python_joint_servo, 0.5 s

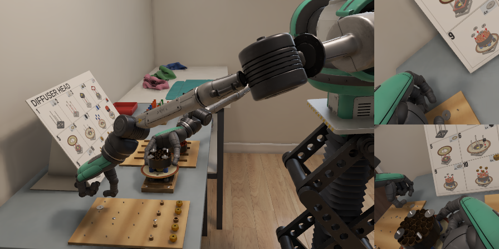R joints 42 25 -67 85 32 -17 85, 528 96 879, 1 86 -51, 100 -1 1, 44, tips 17 6 125, 16 87 126, 6 44 72, -10 41 64, -21 39 58. L joints 88 36 -115 63 71 -31 44, 659 259 857, 0 0 -100, -100 2 0, 12, tips 17 -28 106, 17 -66 108, 7 -44 74, -10 -40 66, -22 -39 59. Torso joints 313. Base. Camera 372 929 1296, 9 -94 -34, -100 -8 -2
right.servo_j([0.731, 0.443, -1.164, 1.478, 0.550, -0.290, 1.481])
right.gripper.move(0.044)
right.move_thumb(0.017, 0.006, 0.125)
right.move_index(0.016, 0.087, 0.126)
right.move_middle(0.006, 0.044, 0.072)
right.move_ring(-0.010, 0.041, 0.064)
right.move_little(-0.021, 0.039, 0.058)
left.servo_j([1.532, 0.635, -2.010, 1.092, 1.246, -0.541, 0.774])
left.gripper.move(0.012)
left.move_thumb(0.017, -0.028, 0.106)
left.move_index(0.017, -0.066, 0.108)
left.move_middle(0.007, -0.044, 0.074)
left.move_ring(-0.010, -0.040, 0.066)
left.move_little(-0.022, -0.039, 0.059)
torso.move(0.313)
base.move(0.000, 0.000, 0.000)

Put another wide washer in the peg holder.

right.servo_j([0.732, 0.443, -1.163, 1.481, 0.548, -0.295, 1.481])
right.move_thumb(0.015, 0.007, 0.125)
right.move_index(0.015, 0.087, 0.126)
right.move_ring(-0.010, 0.041, 0.063)
left.servo_j([1.736, 0.748, -2.012, 1.429, 1.222, -0.701, 0.812])
left.move_thumb(0.017, -0.028, 0.107)
left.move_ring(-0.010, -0.040, 0.067)
torso.move(0.311)
